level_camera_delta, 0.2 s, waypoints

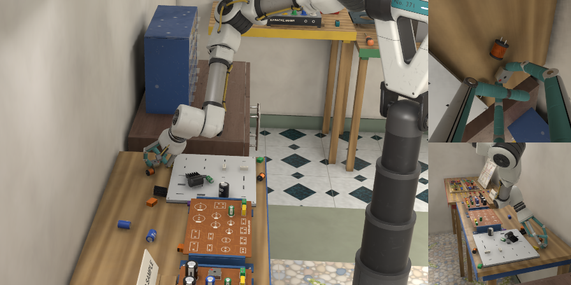R -158 1034 1866, -35 78 51, -44 -62 65, 45, tips 0 46 164, 18 8 201, -19 9 201. Base. Camera 1033, 1 45 89, 100 -2 0

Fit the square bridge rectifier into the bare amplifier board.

R500501500500500500485t500500500i483493495m517494496 B500500500
